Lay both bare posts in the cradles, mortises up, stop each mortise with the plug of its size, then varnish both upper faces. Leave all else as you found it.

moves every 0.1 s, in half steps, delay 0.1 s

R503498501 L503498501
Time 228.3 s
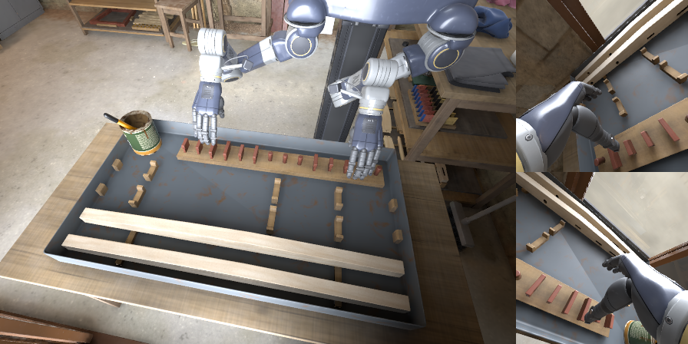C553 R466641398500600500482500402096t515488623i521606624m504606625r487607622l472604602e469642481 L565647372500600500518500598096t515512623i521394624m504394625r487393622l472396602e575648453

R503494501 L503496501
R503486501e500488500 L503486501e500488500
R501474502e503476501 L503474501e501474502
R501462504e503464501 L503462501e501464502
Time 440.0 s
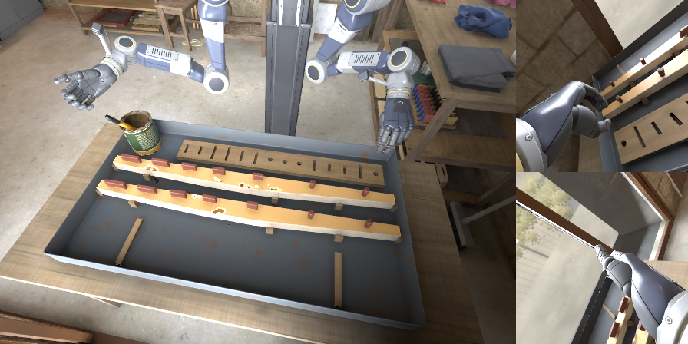C553 R379614399531502405407518469000t564596580i523581605m505584611r487578605l468568591e459640463 L588644381496597475517526595022t515472624i524435625m507435625r490460566l478461560e555636472

hold
hold
hold
hold
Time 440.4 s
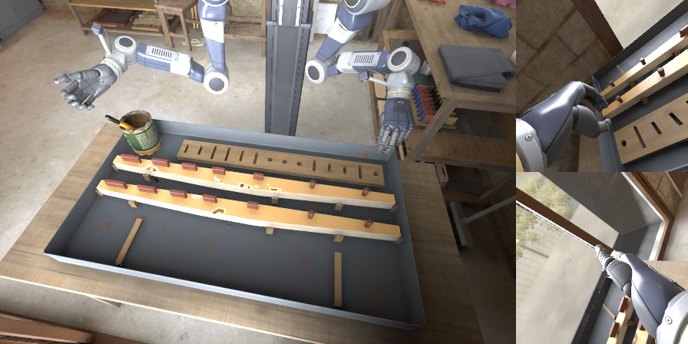C553 R379614399531502405407518469000t564596580i523581605m505584611r487578605l468568591e459640463 L588644381496597475517526595022t515472624i524435625m507435625r490460566l478461560e555636472

hold
hold
hold
hold
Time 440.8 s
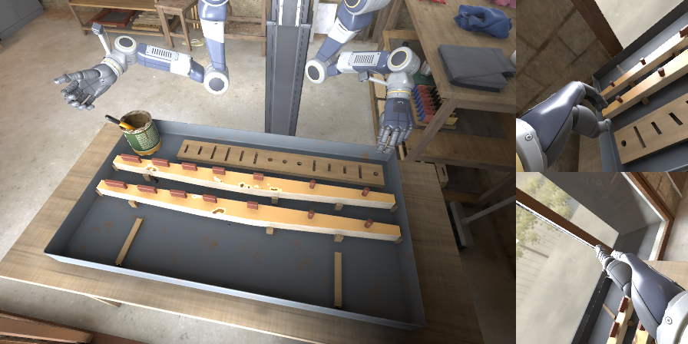C553 R379614399531502405407518469000t564596580i523581605m505584611r487578605l468568591e459640463 L588644381496597475517526595022t515472624i524435625m507435625r490460566l478461560e555636472

done
